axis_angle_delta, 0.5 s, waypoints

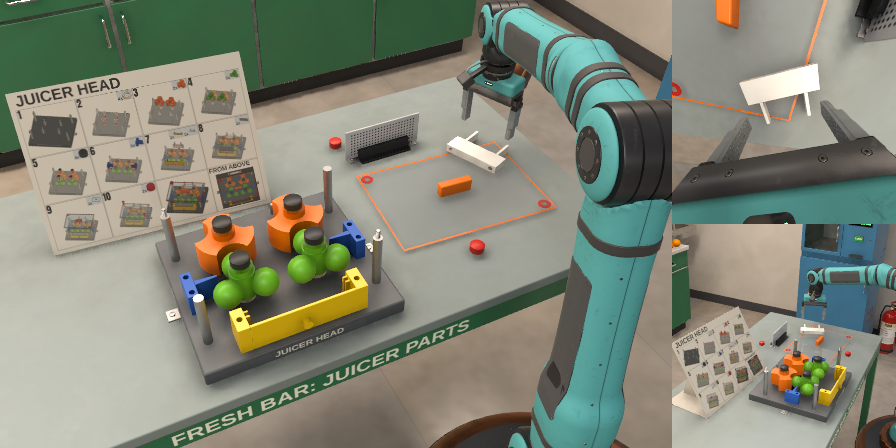R 650 -247 80, 0 0 -100, 94 35 0, 98. Base. Camera -253 559 884, 66 -32 -68, -45 -89 -1

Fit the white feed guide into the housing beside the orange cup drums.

position: 0.2 -0.7 -0.1; rotation: 0.93 0.36 0.00 17.3
